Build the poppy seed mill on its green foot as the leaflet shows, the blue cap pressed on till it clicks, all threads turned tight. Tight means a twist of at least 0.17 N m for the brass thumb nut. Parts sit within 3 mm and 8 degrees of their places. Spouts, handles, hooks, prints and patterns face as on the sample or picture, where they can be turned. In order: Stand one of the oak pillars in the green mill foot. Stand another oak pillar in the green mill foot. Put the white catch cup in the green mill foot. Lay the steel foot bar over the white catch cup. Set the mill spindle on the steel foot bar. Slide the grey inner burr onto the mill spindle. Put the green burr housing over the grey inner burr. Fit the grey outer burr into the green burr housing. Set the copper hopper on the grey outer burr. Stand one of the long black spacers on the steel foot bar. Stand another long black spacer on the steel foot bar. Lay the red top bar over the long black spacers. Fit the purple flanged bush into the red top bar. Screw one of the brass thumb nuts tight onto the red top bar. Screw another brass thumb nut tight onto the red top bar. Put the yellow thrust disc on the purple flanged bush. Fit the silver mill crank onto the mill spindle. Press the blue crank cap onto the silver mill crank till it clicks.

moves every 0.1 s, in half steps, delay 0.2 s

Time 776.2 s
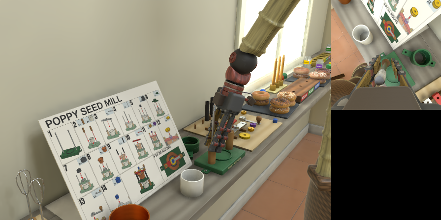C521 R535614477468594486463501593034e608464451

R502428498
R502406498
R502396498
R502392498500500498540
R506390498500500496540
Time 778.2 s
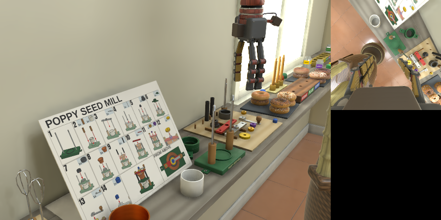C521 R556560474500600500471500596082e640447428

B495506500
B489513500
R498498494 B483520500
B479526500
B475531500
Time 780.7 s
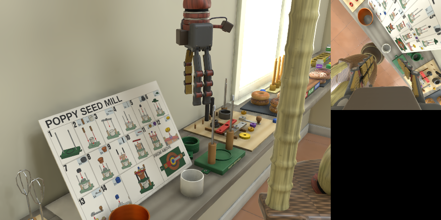C521 R517560444500600500471500596082e600447398

R500560500
R500588502
R502606500
R504608500
R504604498502500502500
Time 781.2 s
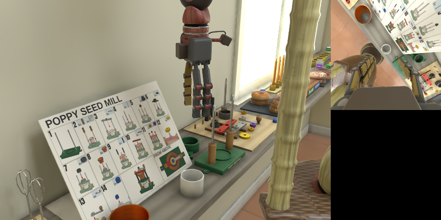C521 R516574445500600500471500596082e592449403

R504600498
R504596496
R502594496
R502582498
R502568498
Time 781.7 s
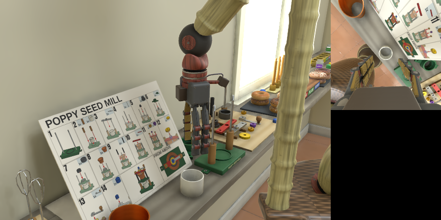C521 R516601445500600500471500596082e577455411

R504538498
hold
hold
hold
hold
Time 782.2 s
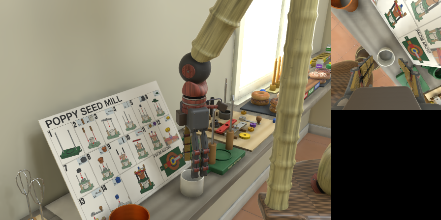C521 R517613445500600500471499596082e571459415

hold
R500498498
R500498498
hold
hold
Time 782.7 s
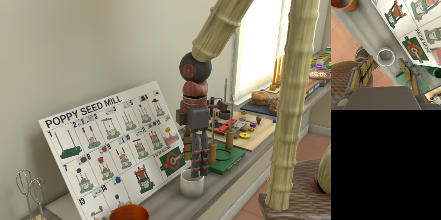C521 R516613445500600500471499596082e570459415

R500506498
R500516498
R500532498
R500540498
R500538496
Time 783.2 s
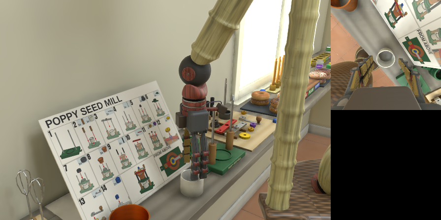C521 R516617445500600500471499596082e568461416

R502528496500500502481
R502514498
R504506498500500500500
hold
hold
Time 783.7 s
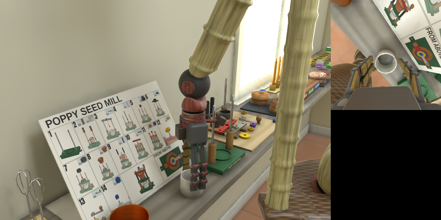C521 R516624445499600500471500596076e563464419

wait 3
R502498498500500500496
hold
hold
R502490498
R502480498
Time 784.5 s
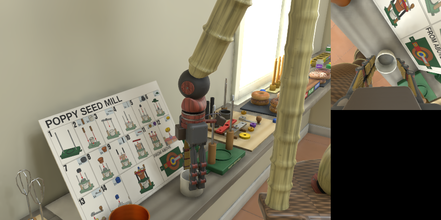C521 R516624445500600500471500596066e563464419

R500460498
R502446498
R500436498
R502434498
R500434498
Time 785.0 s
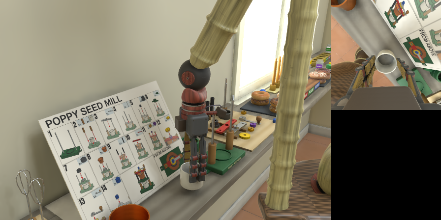C521 R516613445499600500471500596066e569460415

R502434498
R502434498
R502432498
R500430500
R500424502
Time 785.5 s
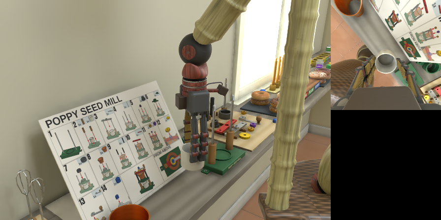C521 R516597445500600500471500596066e580454409

R500408506
R501394510
R499390514
R499394518
R499408518
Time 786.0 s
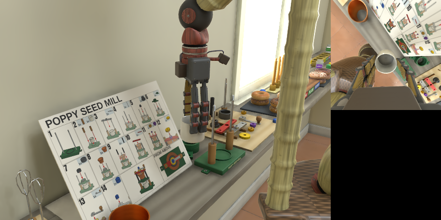C521 R516573447499600500471500596066e592449403

R499422518
R501436516
R499442516
R501458510
R502472506
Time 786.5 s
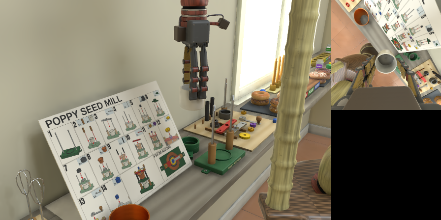C521 R515557452500600500471500596066e598447400

R502486500
hold
hold
R502496498
hold
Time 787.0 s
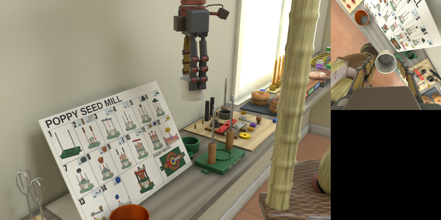C521 R515553453500600500471500596066e598447400

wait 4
R504496496 B502497500
B509490500
B519478500
B529467500
B536458500
B540454500
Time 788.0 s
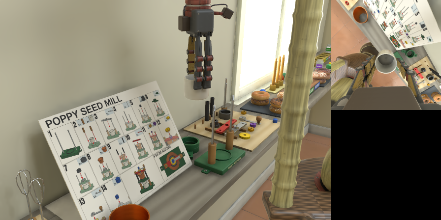C521 R523553458500600501471499596066e607447406

R500498502 B541452500
B540454500
R494498494500500500500 B535459500
B528468500
B519478500
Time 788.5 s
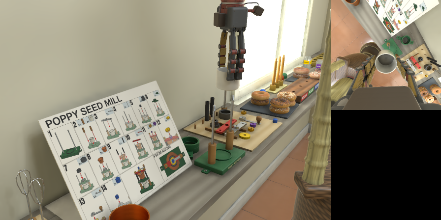C521 R547553478500600500471500596066e630447425

hold
hold
hold
hold
R508496504
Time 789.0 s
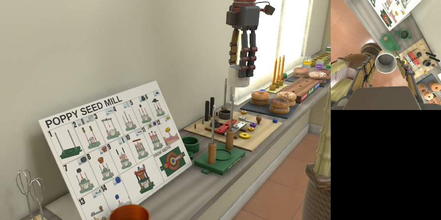C521 R552553481500600500471500596066e636447429

hold
hold
hold
hold
hold
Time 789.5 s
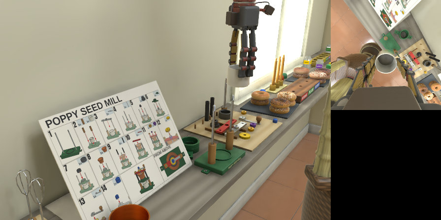C521 R553553482499600500471500596066e636447429

hold
R502504500
R500514500
R498530502
R496542504
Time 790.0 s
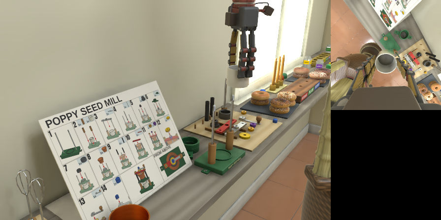C521 R552556482500600500471500596066e635447430

R494552506
R494554504
R496554504
R496554504
R496554506
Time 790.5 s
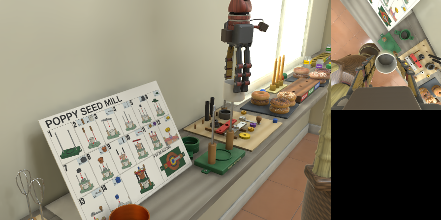C521 R550568484500600500471500596066e628449434

R494552508
R494554506
R492552506
R494554506
R494554506
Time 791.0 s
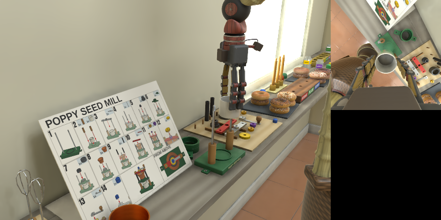C521 R548583486500600500471500596066e619452440

R496554506
R494554506
R494552506
R494552506
R496548504
